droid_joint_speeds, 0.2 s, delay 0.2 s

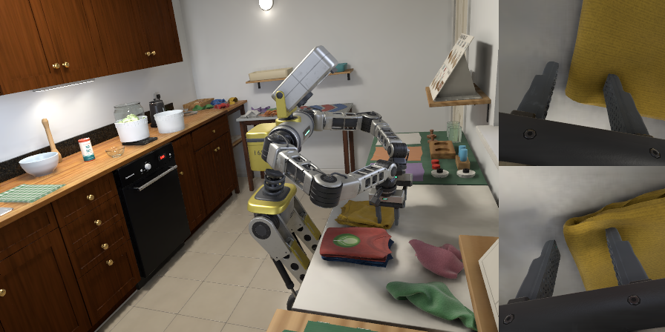R joints 71 46 -85 108 -102 78 -19, 416 -149 829, 2 14 -99, -99 16 0, 48. L joints 81 21 -97 90 92 -64 -32, 437 -9 830, -5 -31 -95, -99 15 0, 47. Torso joints 376. Base. Camera 479 -1436 1501, -39 87 -31, 92 36 -14

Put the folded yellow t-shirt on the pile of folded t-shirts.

[-0.01, 0.00, -0.01, 0.00, -0.01, -0.01, 0.00, 0.56, -0.01, -0.01, 0.00, -0.01, -0.01, 0.01, 0.00, 0.57, 0.000, 0.000, 0.000, 0.00]
